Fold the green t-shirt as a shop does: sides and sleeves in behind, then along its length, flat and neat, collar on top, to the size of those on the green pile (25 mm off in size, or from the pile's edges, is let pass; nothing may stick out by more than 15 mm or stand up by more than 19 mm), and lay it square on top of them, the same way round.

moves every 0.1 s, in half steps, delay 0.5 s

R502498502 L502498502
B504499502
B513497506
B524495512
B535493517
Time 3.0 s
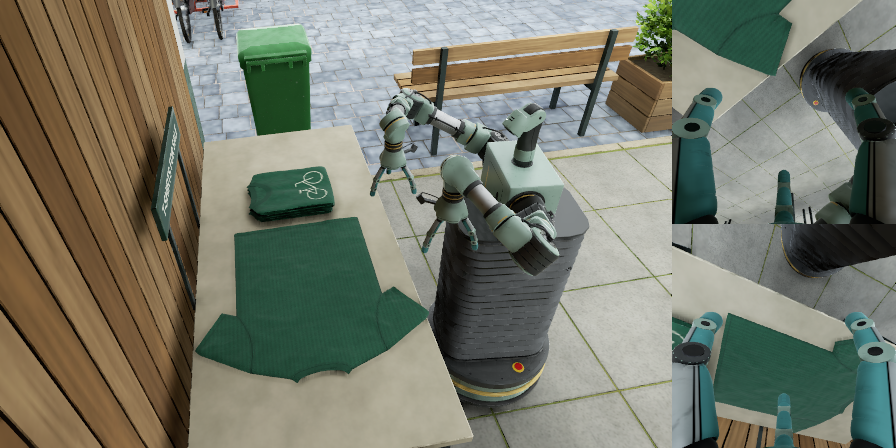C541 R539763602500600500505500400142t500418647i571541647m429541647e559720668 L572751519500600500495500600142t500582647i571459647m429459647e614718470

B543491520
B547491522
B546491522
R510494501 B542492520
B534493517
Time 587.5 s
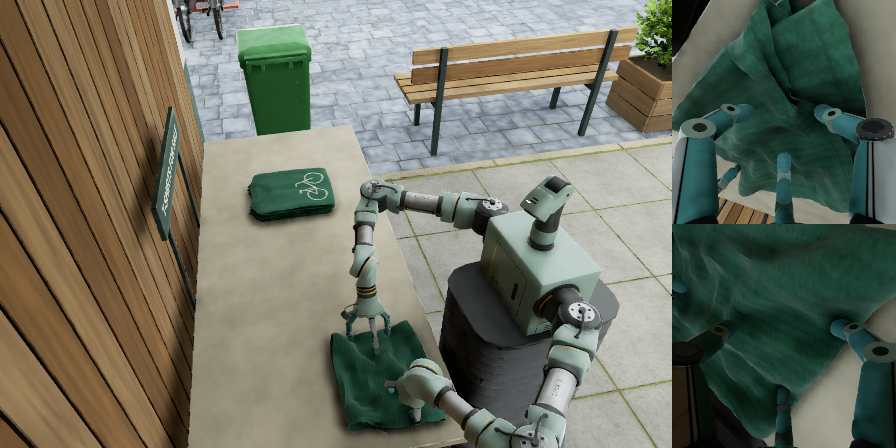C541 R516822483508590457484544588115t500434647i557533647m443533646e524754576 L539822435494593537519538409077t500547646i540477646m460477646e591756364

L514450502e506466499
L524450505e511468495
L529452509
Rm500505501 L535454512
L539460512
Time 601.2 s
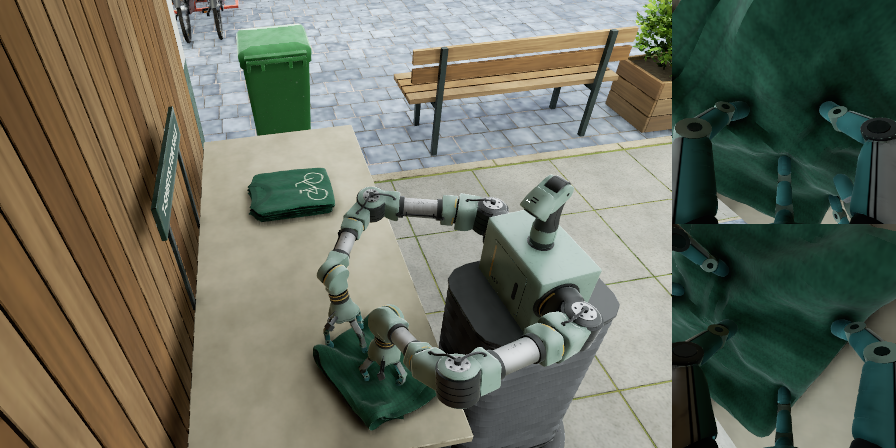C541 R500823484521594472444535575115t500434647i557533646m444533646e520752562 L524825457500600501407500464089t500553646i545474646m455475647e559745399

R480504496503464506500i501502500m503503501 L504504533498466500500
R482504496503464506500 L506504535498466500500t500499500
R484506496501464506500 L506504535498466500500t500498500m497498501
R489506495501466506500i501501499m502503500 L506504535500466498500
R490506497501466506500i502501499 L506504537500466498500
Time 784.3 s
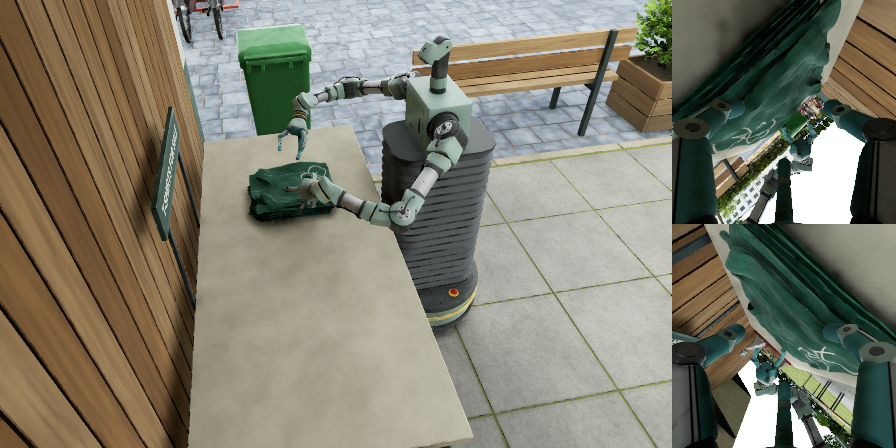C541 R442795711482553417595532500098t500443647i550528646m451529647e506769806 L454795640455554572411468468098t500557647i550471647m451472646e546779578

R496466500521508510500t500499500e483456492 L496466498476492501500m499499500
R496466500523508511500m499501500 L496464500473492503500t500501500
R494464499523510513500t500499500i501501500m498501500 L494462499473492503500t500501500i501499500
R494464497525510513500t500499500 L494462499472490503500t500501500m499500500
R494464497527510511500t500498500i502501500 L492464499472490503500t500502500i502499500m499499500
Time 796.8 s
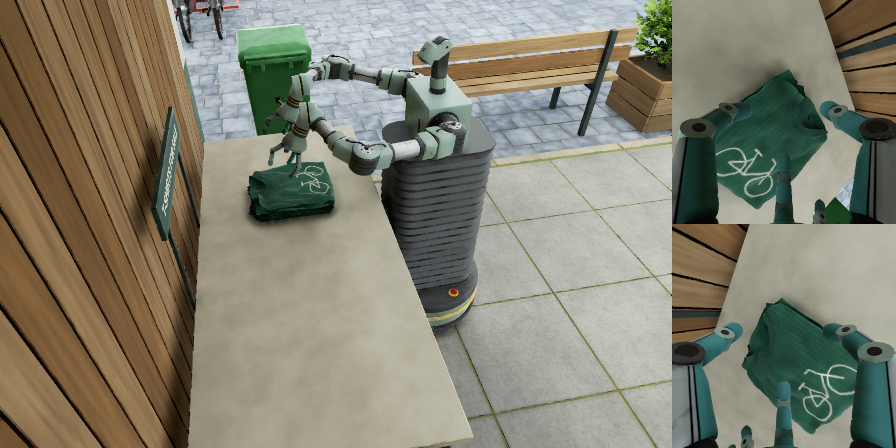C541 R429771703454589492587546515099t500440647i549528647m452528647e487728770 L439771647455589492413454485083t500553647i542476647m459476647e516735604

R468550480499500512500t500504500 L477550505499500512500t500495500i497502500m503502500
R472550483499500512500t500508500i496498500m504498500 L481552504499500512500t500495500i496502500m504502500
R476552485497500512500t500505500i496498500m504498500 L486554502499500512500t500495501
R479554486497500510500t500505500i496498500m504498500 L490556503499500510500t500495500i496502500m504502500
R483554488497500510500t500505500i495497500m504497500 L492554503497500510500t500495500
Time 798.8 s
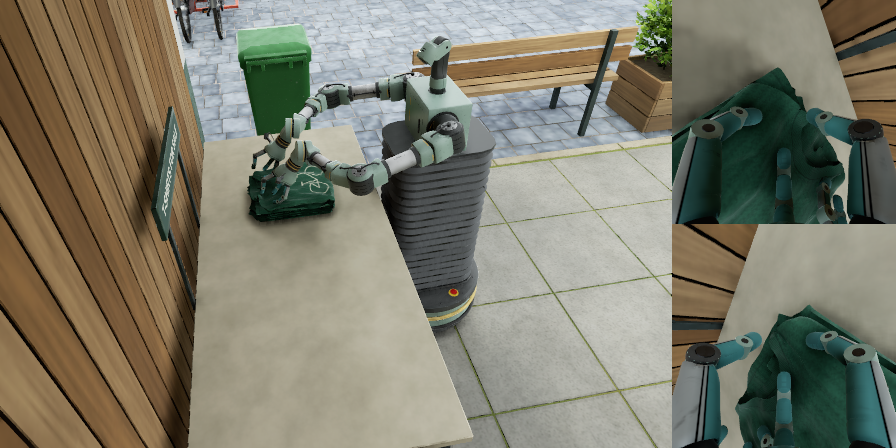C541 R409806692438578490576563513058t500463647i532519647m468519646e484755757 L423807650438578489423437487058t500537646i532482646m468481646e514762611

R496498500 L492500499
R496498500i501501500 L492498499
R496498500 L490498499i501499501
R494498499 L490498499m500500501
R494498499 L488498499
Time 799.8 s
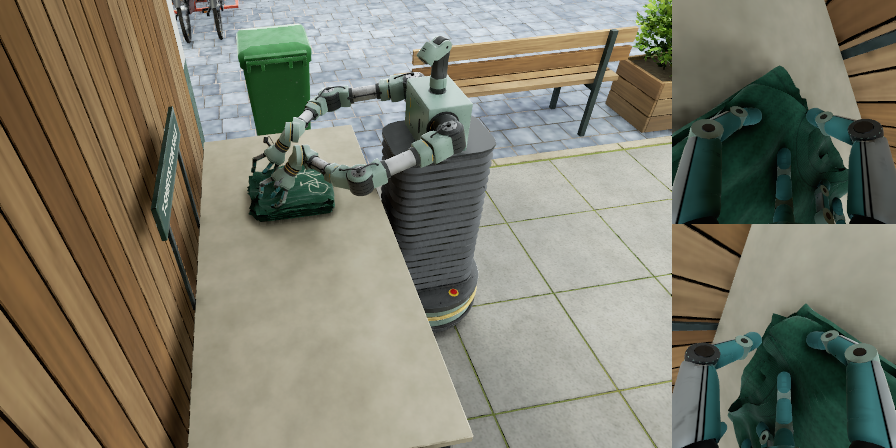C541 R408810692438578489576563513059t500463646i533519647m468519646e485757756 L421811649438578489423437487059t500537646i533481647m467481646e513764613

R494496499 L488498501m500500499
R494496499 L486498498
R494498499 L486498498
R494498499i500499500 L486498498
R494498499 L488496501
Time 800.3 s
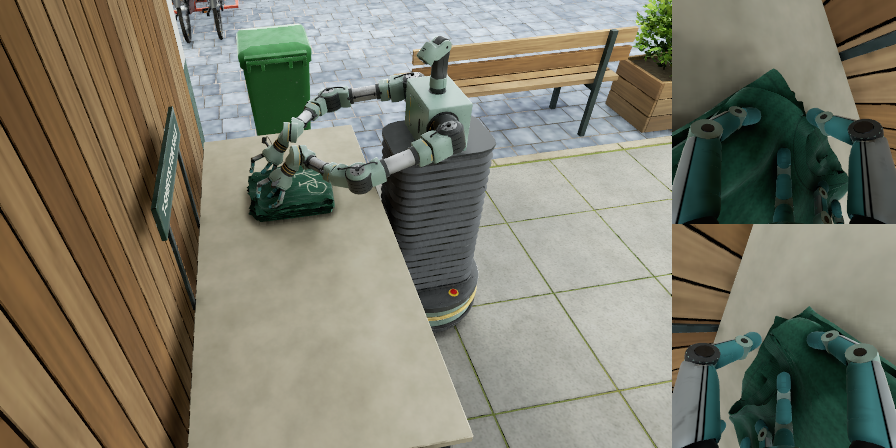C541 R406810692438578490577563513060t500463646i533519647m467519646e484757755 L418811649438578489423437487059t500537646i533481647m468481647e512764616

R494498499 L488496501i499501500m499500500
R494496499 L488496499
R494496499 L488498499
R494496499 L490498499m499500501
R494496499 L490496499
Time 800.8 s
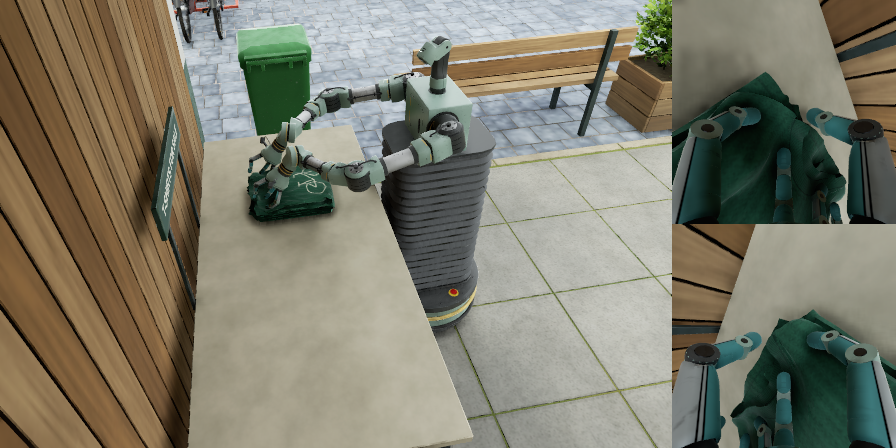C541 R404810691438578489576563513060t500463646i533519647m467519646e484757753 L415811649438578489423437487059t500537646i533480647m468481646e511763618

R496498500 L490496499
R496498500 L492496499
R498498500 L492498499
R498498500 L494498499
R498496500 L494498499
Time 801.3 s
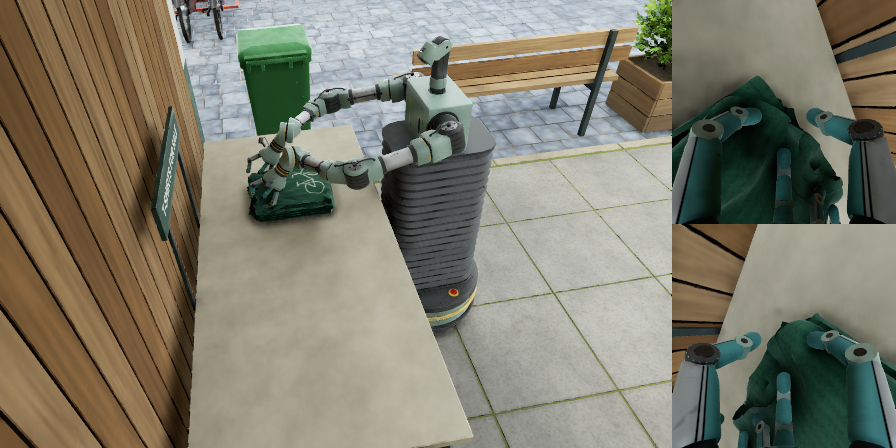C541 R403810691438578490577563513060t500463646i533519647m467519646e484757752 L412811649438578489423437487059t500537646i532481647m467481646e510763622

hold
R500496500i499500500 L498496500
Lm501500500
hold
hold
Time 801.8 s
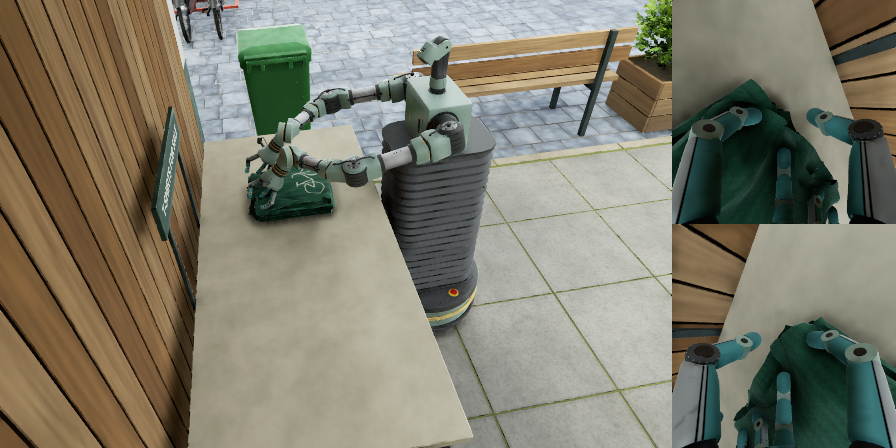C541 R401810691438578489576563513060t500463646i533519647m467519646e484757750 L409811649438578489423437487059t500537646i532481647m467481647e510762624

hold
Lm500501499
R504496500 L504496498i501500500
R504484500 L504486498
R504472500t500499500i500501500m500501500 L506472499t500501500m499500500
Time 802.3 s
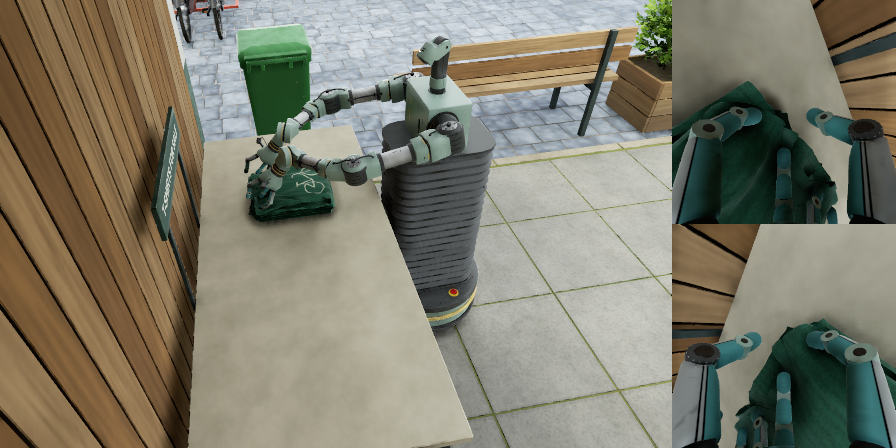C541 R401810691438578489576563513059t500463646i532519647m467519646e484757750 L408811649438578489423437487059t500537646i532481647m468481647e509762625

R504458500i501501500 L506456501m499499500
R504450502t500498500i502501500m499501500 L506448501i501499500
R506444503 L506442501
R508442503500500498500t500496500i504502500m496502500 L506438499t500504501i503498500m497498501
R511440505500500496500e496464498 L512436499500500498500
R519438510501500494500t500496500i504502500m496502500e496460504 L518436498503500494500t500504500i503498500m496498500
R530438518501500492500t500496500i504502500m496502500 L529436491501500492500t500504500i504498500m496497500
R541438525503500490500t500496500m496502500 L542438487501500490500m497498500
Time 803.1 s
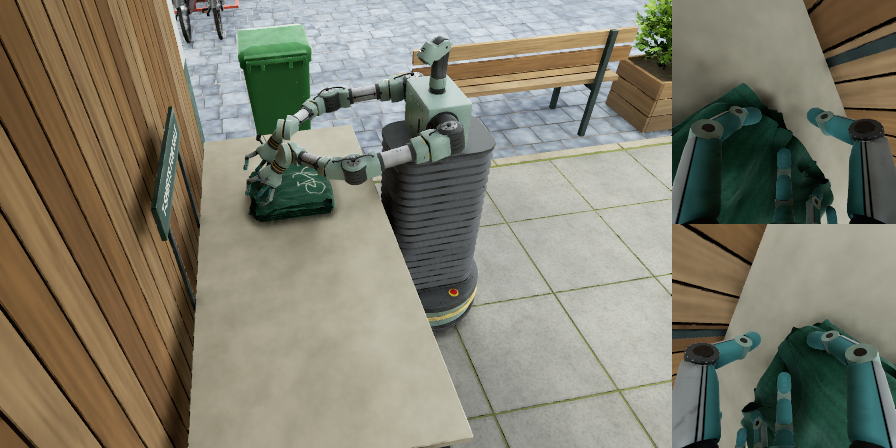C541 R401805691438578489576563513061t500461646i533519647m467519646e484755751 L408806649438578489423437487060t500538646i533481647m467481646e509760624

R551440532503500488500t500494500i505503500m495503500 L557438480501500488500t500506500i506497500m494497500
R557440533503500488500t500496500 L565438479503500488500t500503500i503498500m497498500
R560440535501500488500t500493500i507504500m494504500 L571438478503500488500t500507500i507496500m493496500
R561440533501500488500t500497500i503502500m497502500 L571440480503500488500t500503500i503498500m497498500
R559442533502500486500t500491500i508505500m492505500 L569442482502500486500t500510500i509495500m491495500
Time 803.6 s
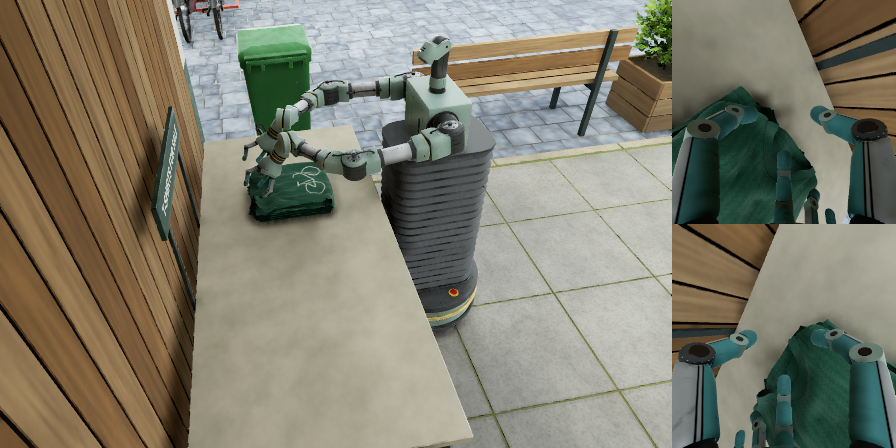C541 R403794692440579490578561513071t500456646i538522647m463522646e484747753 L410795648440579490422439487069t500543647i537479647m463479647e509753622

R555446532504500486500t500497500i503502500m496502500 L564444485502500486500t500504500i503498500m497498500
R553448530504500486500t500489500i509505500m490505500 L562446487502500486500t500511500i510494500m491495500
R553452528503500488500t500497500i503502500m497502500 L560448489501500488500t500504500i504498500m496498500
R551454526501500488500t500490500i509505500m491505500 L559452491501500488500t500511500i510494500m490494500
R549456526501500488500t500498500i502501500m498501500 L555456492501500488500t500503499i503498499m497498499
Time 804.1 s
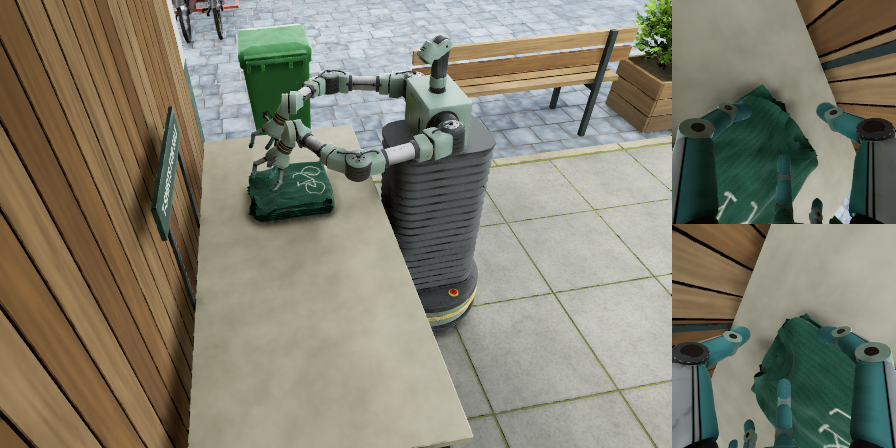C541 R413783699446584491582555514087t500448646i544526647m456526646e484739763 L422784644446584491418445486085t500551647i544475647m456475647e512747611

R546460523501500490500t500490500i509505500m492505500 L553460494501500488500t500510499i509495499m491495499
R542464523503500490500t500499500i502501500m499501500 L549464493501500490500t500502500i502499500m498499500
R538470518503500492500t500491500i508505500m492505500 L545468495501500492500t500509500i508495500m491495500
R532474516501500492500t500493500i506504500m493504500 L539472496501500492500
R523482511 L527480497i505497500
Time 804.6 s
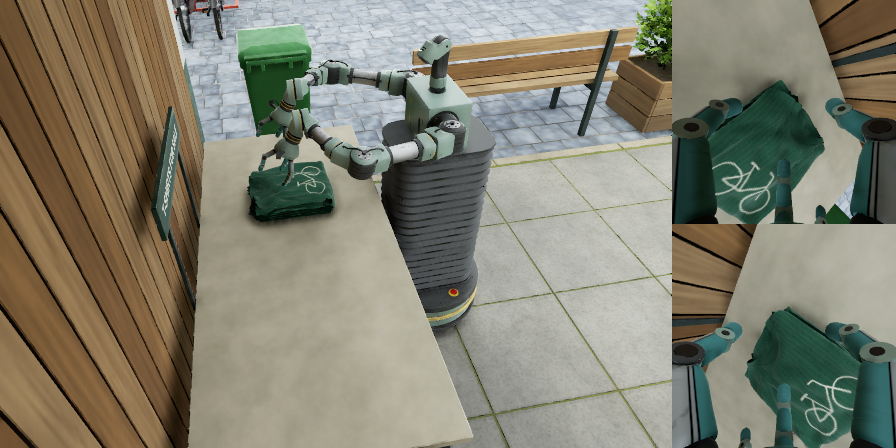C541 R424773704453588492587548515106t500439647i552530647m447531647e486731770 L434774642453588492413452485106t500561647i553470647m447470647e515740604

R513488506
hold
hold
hold
hold
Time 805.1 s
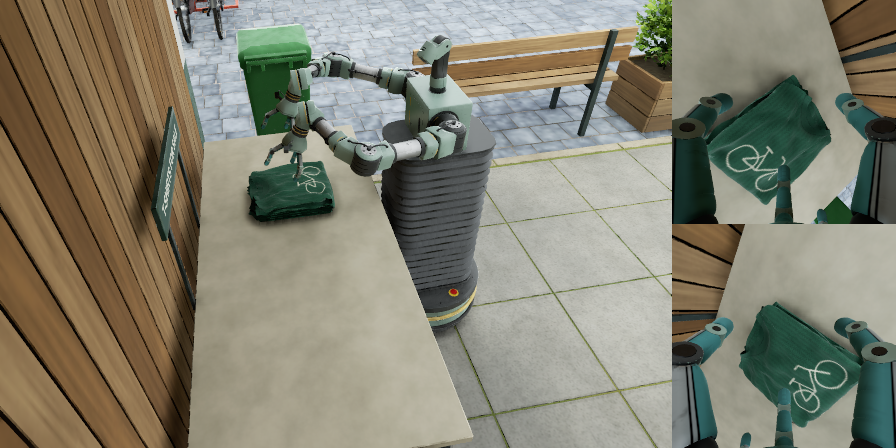C541 R431767709459591493589542515128t500428647i562536647m438536647e488725774 L443767641459591493411458485129t500573647i562464647m437464647e518733600

R514496502t500499500i501500500m499500500 L514496504t500501500i501500500m499499500
R524496505t500497500i503501500m498501500 L524498505t500503500i502499500m498499500
R538496506 L538498506i502499500m498499500
R545498509t500497500i503502500m497502500 L545496507t500503500i503498500m497499500
R551498510m498501500 L551496508t500502500m498499500
R555498508t500497500i502501500m497501500 L555496508t500503500i502499500m497499500
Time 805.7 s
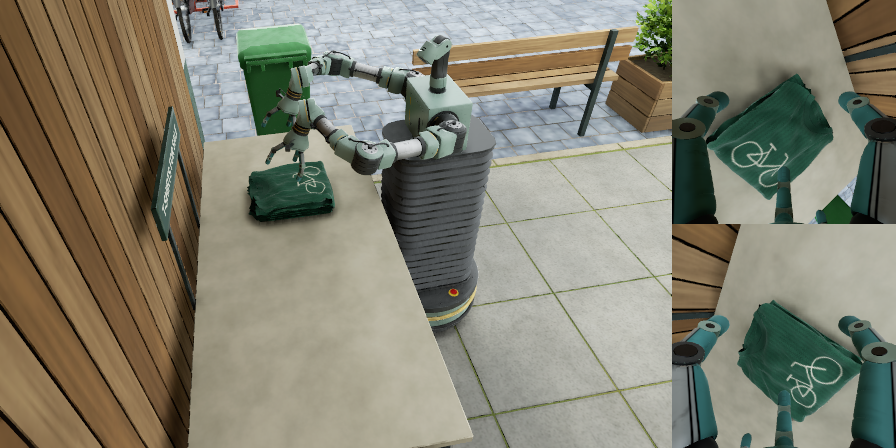C541 R433766709460591493590541515133t500425647i564538647m435538647e488724775 L444766640460591493410460485133t500574647i565462647m436463647e518732599

R555496508 L555498508i502499500m498499500
R553498508t500498500i502501500m498501500 L553498508t500503500i502499500m498499500
R547498507 L547498507m499499500
R539498508t500499500 L540498506t500501500
R528496505 L528498505
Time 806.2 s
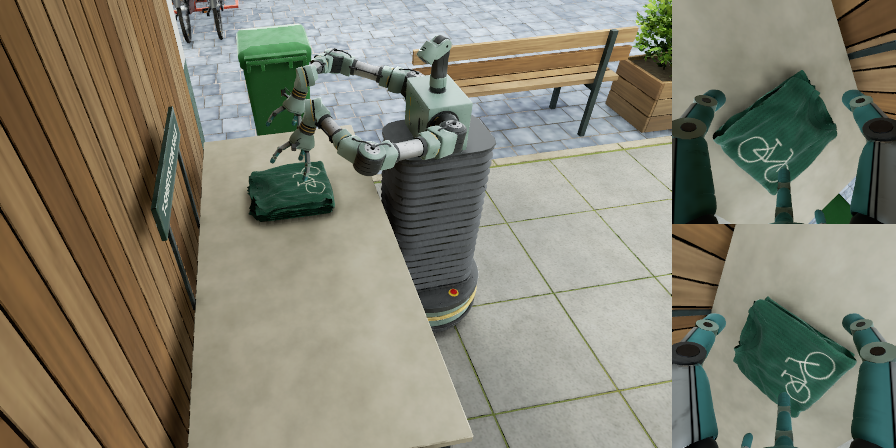C541 R439766710460591493590541515142t500421647i568540647m432540647e490723779 L451766642460591493410459485141t500579646i568460647m432461646e520731596

hold
hold
hold
hold
L501500512504500500500t500499500i499500500m501500500
